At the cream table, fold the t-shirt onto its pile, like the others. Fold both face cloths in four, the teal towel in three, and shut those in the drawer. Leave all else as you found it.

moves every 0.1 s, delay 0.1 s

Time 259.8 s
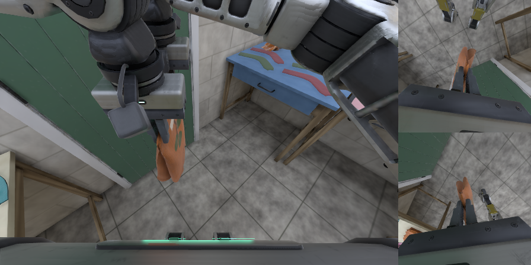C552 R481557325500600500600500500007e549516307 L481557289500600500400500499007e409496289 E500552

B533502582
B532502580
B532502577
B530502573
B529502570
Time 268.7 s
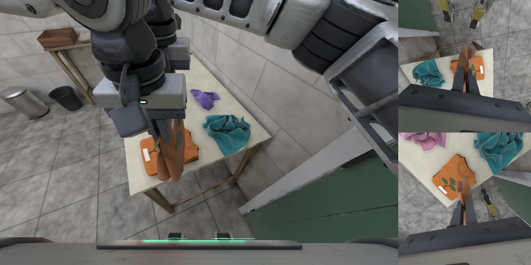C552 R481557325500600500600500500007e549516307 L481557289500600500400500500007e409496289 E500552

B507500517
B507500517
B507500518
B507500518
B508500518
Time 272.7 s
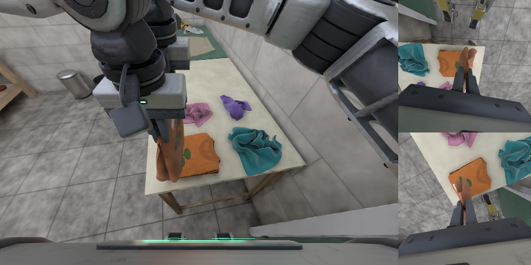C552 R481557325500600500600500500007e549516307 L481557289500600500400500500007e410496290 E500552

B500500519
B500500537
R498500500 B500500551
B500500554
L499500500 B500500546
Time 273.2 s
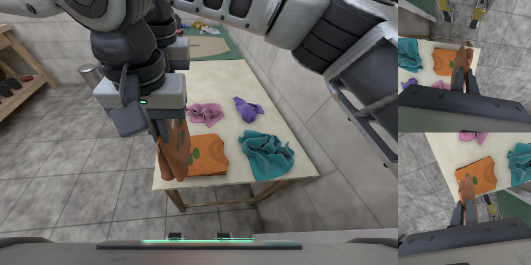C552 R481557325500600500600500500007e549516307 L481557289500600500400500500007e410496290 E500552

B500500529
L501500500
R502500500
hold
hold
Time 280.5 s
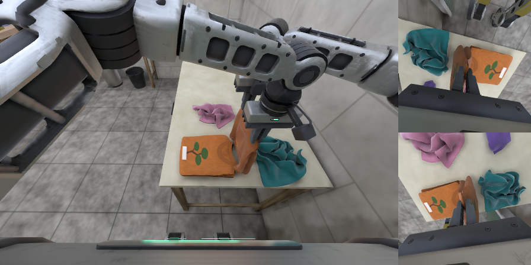C552 R539582341500600500600500501007e596532297 L539582306501600500400501499007e469511301 E500552

R478508501 L478508500
R480510500 L480510499
R481511499 L481512499
R481512499500500500500 L481512499
R482513500 L482513500
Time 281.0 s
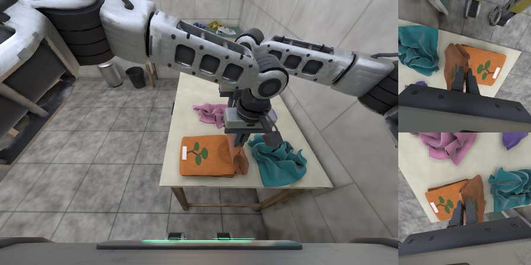C552 R528588341500600500600500500007e588535301 L528588305501600500400501499007e459511304 E500552

R482514500 L482513500
R483514500 L482513499e488501502
R483514500 L483514499e488501502
R483514500 L483514500e489503502
R483514500 L483514500
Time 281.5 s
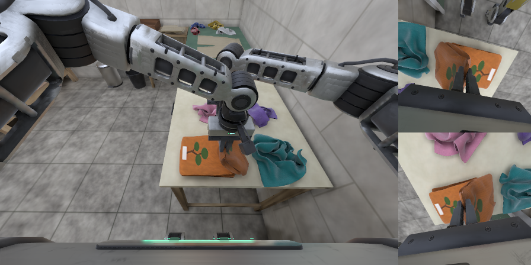C552 R519596341500600500600500500007e580539303 L519596305501600500400501499007e451513305 E500552

R484515500 L483515499
R484514500 L484515499
R484514500 L484515499
R483515500 L484514500
R483515500 L484515500
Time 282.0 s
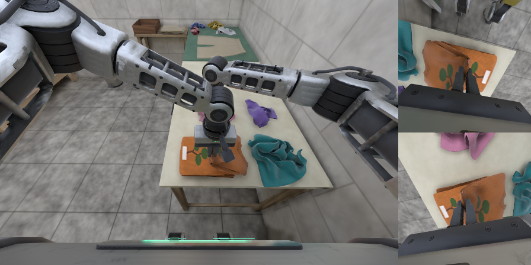C552 R510604341500600500600500500007e572543305 L510604305501600500400501499007e445516306 E500552

R484515500 L484515500
R485515500 L484515499
R484515500 L483515499
R483514500 L483515499
R483514500 L484514500e491503500
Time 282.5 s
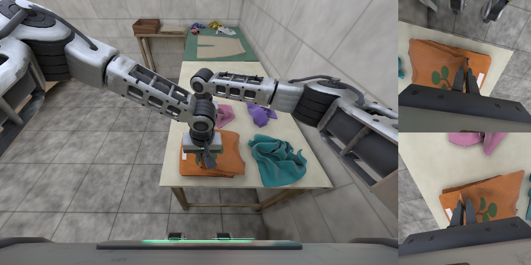C552 R501612341500600500600500500007e563547305 L501612305501600500400501499007e438520306 E500552

R483514500 L483514500
R483514500501500500500 L483514500
R483514499 L482514499
R482513500 L482513499
R482513500 L482512499
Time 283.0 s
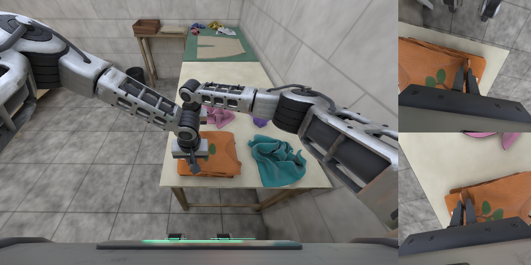C552 R492620341500600500600500500007e552551304 L492620304501600500400501499007e432523306 E500552

R483512500 L482512499e484510497
R485509500e482502499 L485510499e485511497
R489506500 L489507499e487511498
R494503501 L494503500500500501500
hold
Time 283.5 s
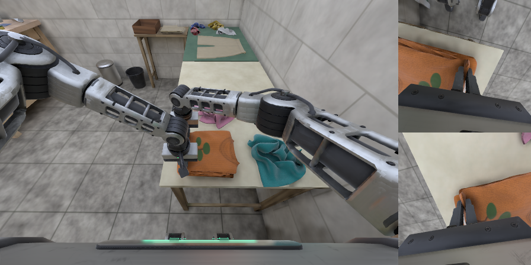C552 R485625341501600500600499500007e544553303 L485625304501600500400501499007e425528305 E500552

hold
hold
hold
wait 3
R499501500499500501509 L499500501500500501509
R497500500499500501521 L497499501500500501521
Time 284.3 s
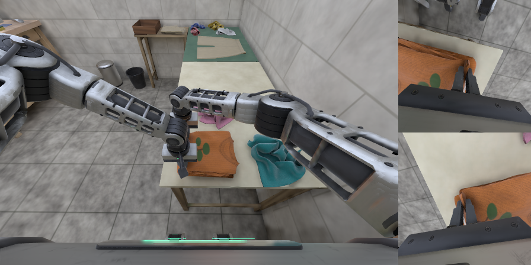C552 R485624341500600500600500500010e544553303 L485625304500600500400500499016e425528305 E500552

R495500499 L496499501
R494498499 L494498501
R492499500 L492499501
R489499501 L490499500
R487500500 L488500500
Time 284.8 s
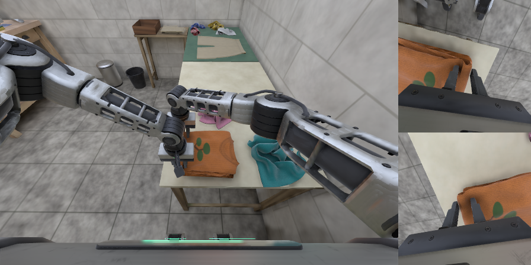C552 R481624341500600500600500500028e539552302 L481624304500600500400500499028e422527304 E500552

R488500500 L487500500500501500503e485503496
R488499500 L488499500e484505495
R488497500500500500504 L489497500500500500504e485503495
R492488500e492499499 L493489500e488496495
R497479500500500500505e504489504 L497479500500500500504
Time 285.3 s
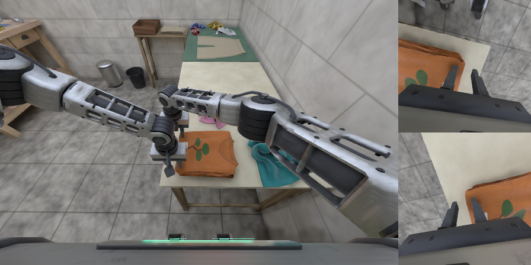C552 R475622341500600499600500500032e533552300 L475622304500600500400500500032e415528301 E500552

R503470500 L503469500
R508465501 L506466500
R506476500 L505477500
L502492500
hold
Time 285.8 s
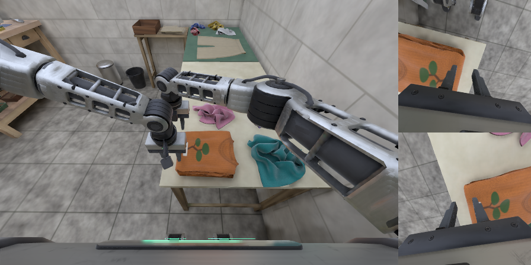C552 R477610341500600500600500500037e538545304 L477610304500600500400500500036e413521300 E500552

hold
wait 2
R500500500 B500500501
B500500506
B500500513
B500500520
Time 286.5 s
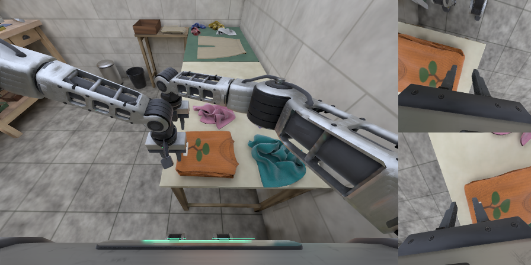C552 R477610340500600499600500500037e537545304 L477610304500600500400500500036e413521299 E500552

B500500527
B500500534
R499500500 B500500540
L499500500 B500500546
B500500552
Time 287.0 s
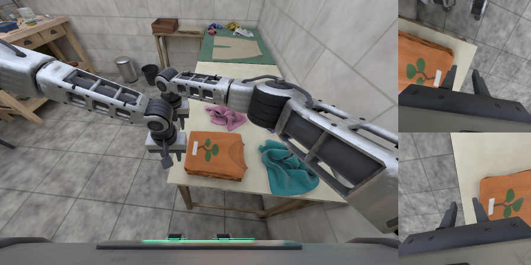C552 R476610341500600499600500500037e536545304 L477610304500600500400500500036e412521298 E500552

B500500557
B500500562
B500500567
R499500500 B500500571
B500500574
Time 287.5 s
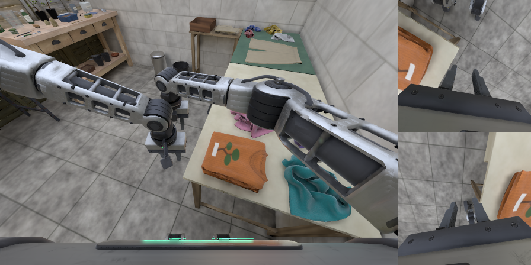C552 R476610341500600499600500500037e535545304 L476610304500600500400500500036e411521297 E500552

B500500577
B500500580
L500500499500499501500 B500500582
B500500584
B500500585
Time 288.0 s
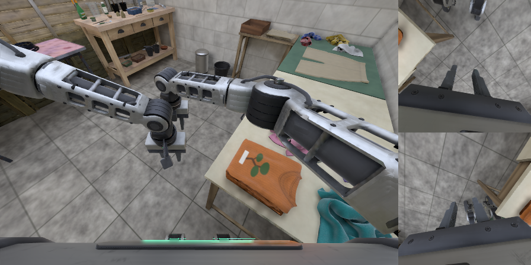C552 R476610341500600499600500500037e535545305 L477610304499600500400499499036e411521297 E500552

B500500585
B500500584
B500500583
B500500582
B500500581
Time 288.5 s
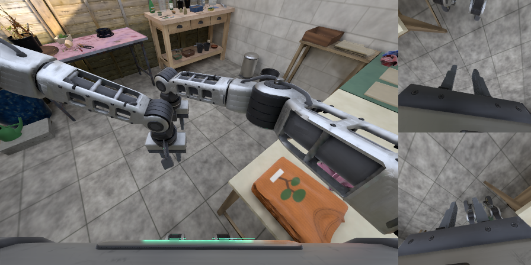C552 R476610341500600499600500500037e535545304 L477610304499600500400499499036e411521297 E500552

B500500578
B500500575
B500500571
B500500567
B500500562
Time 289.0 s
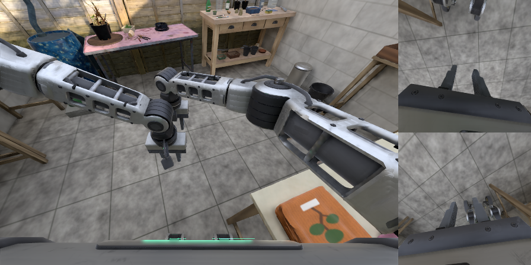C552 R476610341500600499600500500037e535545304 L477610304499600500400499499036e411521298 E500552

B500500557
B500500552
R501500500 B500500547
B500500541
B500500534
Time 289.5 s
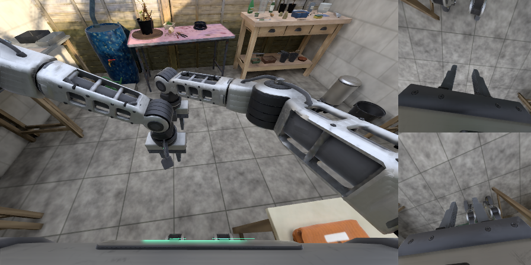C552 R476610341500600499600500500037e536545304 L477610304499600500400499499036e412521298 E500552

B500500527
B500500521
R501500500 L501500501 B500500514
L501500501500501500500 B500500507
hold
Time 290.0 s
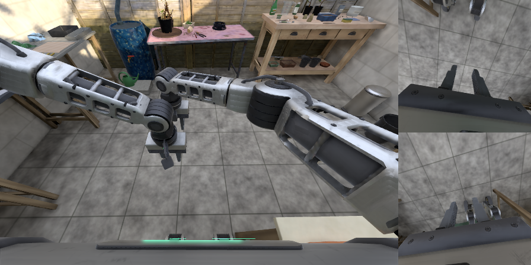C552 R477610340500600499600500500037e538545304 L477610304499600500400499499036e414521300 E500552

B502500500
B505500500
L500500500 B507500500
B509500500
B510500500
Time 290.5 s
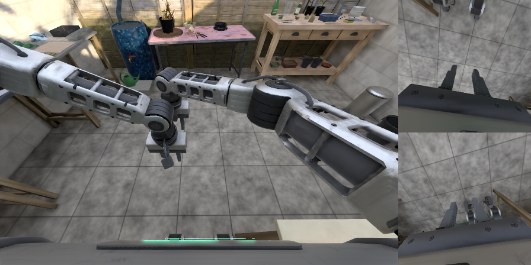C552 R477610340500600499600500500037e538545304 L477610304499600500400499500036e414521300 E500552

B510500500
B509500500
B507500500
B505500500
B504500500
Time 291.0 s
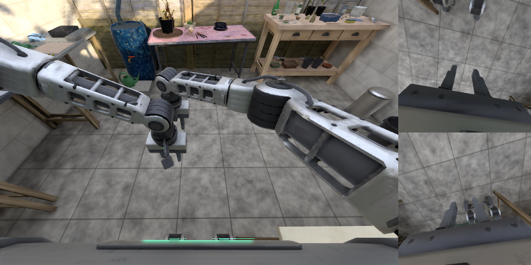C552 R477610340500600499600500500037e538545304 L477610304499600500400499500036e414521300 E500552

hold
hold
hold
hold
hold
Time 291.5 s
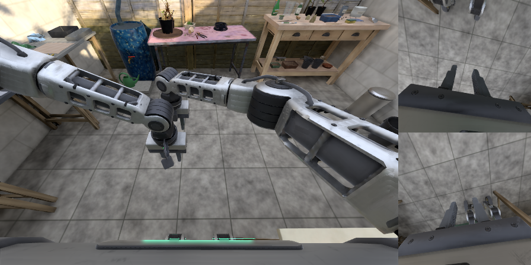C552 R477610341500600499600500500037e538545304 L477610304499600500400499500036e414521300 E500552

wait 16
B500500505
B500500517
B500500533
R498500500 L499500500 B500500547
B500500559
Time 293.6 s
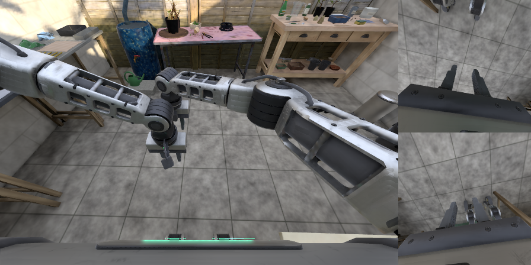C552 R477610341500600499600500500037e536545304 L477610304499600500400499500036e412521298 E500552

R499500499 L499500500 B500500567
B500500570
B500500568
R500500500 B500500562
B500500553
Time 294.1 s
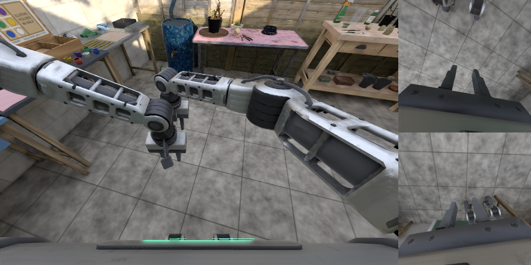C552 R476610340500600499600500500037e536546304 L477610304499600500400499500036e412521298 E500552

B500500540
B500500524
R501500501 L501500500
R502500501 B502500497
L501500500 B505500490
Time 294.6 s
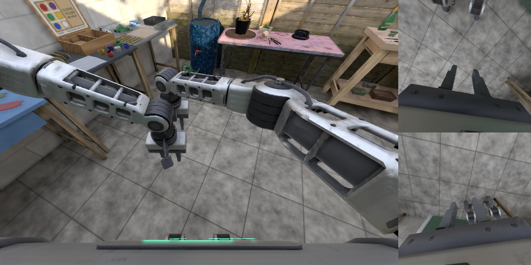C552 R476610341500600499600500500037e538546304 L477610304499600500400499500036e414521300 E500552

B509500485
B513500479
R501500500 B516500474
B519499469
L501500500 B522499464
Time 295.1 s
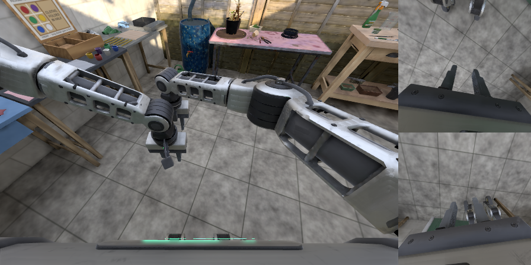C552 R477610340500600499600500500037e539546304 L477610304499600500400499500036e415521302 E500552

B525499458
B528499453
B531499449
B534498445
B536498440
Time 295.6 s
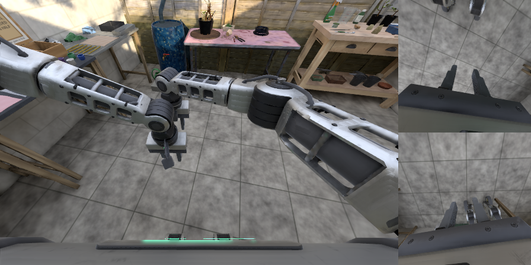C552 R477610341500600499600500500037e540546305 L477610304499600500400499500036e416521304 E500552

R501500501 B539498436
B541497432
B543497429
R501501500 L501500501 B545497426
B546497423
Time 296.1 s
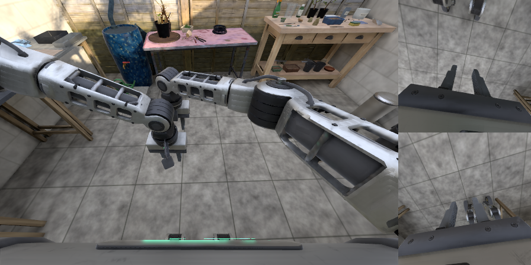C552 R477610341500600499600500500037e541546305 L477610304499600500400499500036e416521305 E500552

B548496420
B549496418
B550496417
B551496416
B551496415
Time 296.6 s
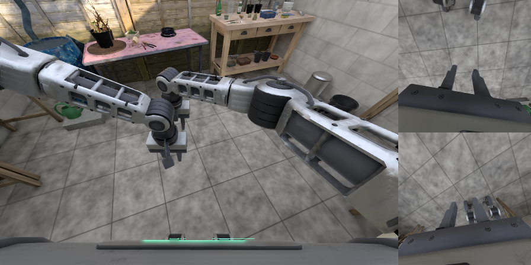C552 R477610341500600499600500500037e541546305 L477610305499600500400499500036e417521306 E500552

B552496414
B552496413
B552496413
B551496414
B551496415
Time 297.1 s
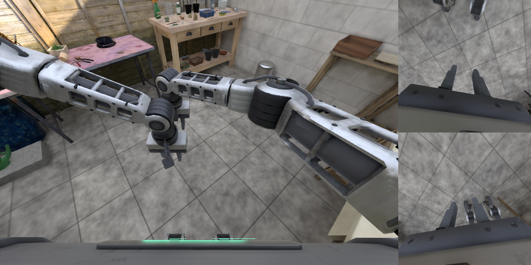C552 R477610341500600499600500500037e541546305 L477610304499600500400499500036e417521305 E500552

B550496417
B550496418
B548496420
B547497422
B545497425
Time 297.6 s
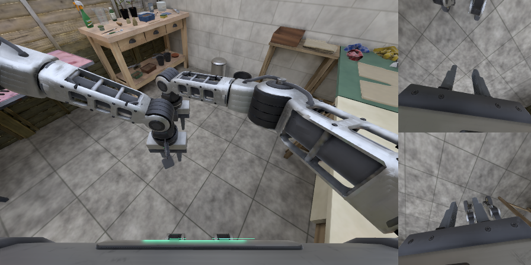C552 R477610341500600499600500500037e541546305 L477610304499600500400499500036e416521305 E500552

B543497428
B541497431
B539498435
B537498439
B535498443
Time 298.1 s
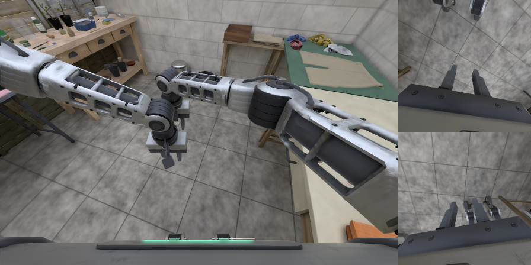C552 R477610341500600499600500500037e540546305 L477610304499600500400499500036e416521304 E500552

B532499447
B529499452
R499499499 L499500499 B526499457
B523499462
B519499467
